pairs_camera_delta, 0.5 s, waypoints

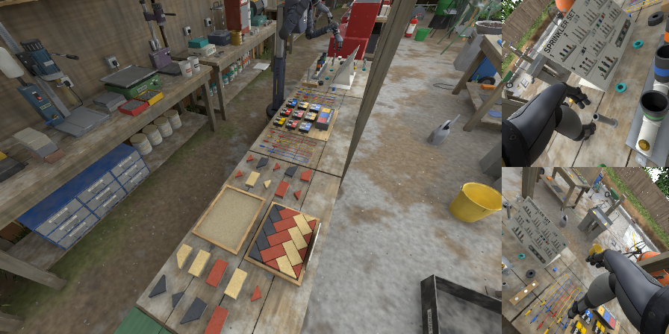R 546 -1103 1607, 6 69 72, 98 9 -16, 96, tips 15 -12 123, 21 106 124, 4 106 125, -13 107 122, -28 104 102. L 917 -1266 2248, 5 69 72, -45 -63 64, 38, tips 15 -20 124, 23 -73 125, 6 -73 125, -10 -40 66, -21 -39 60. Base. Camera 959, -5 -69 -72

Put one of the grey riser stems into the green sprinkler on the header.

R: position x=+1 y=+1 z=+0 rotation rx=+0.0 ry=-0.1 rz=+0.0 thumb thumb_x=+0 thumb_y=+0 thumb_z=+0 index index_x=+0 index_y=+0 index_z=+0 ring ring_x=+0 ring_y=+0 ring_z=+0 | L: position x=+4 y=+31 z=+30 rotation rx=-0.2 ry=-0.3 rz=+0.3 grip=-1 thumb thumb_x=+0 thumb_y=+0 thumb_z=+0 index index_x=+0 index_y=+0 index_z=+0 middle middle_x=+0 middle_y=+0 middle_z=+0 ring ring_x=+0 ring_y=+0 ring_z=-1 little little_x=+0 little_y=+0 little_z=+0 | base forward=+0 left=+0 turn_left=+0.0
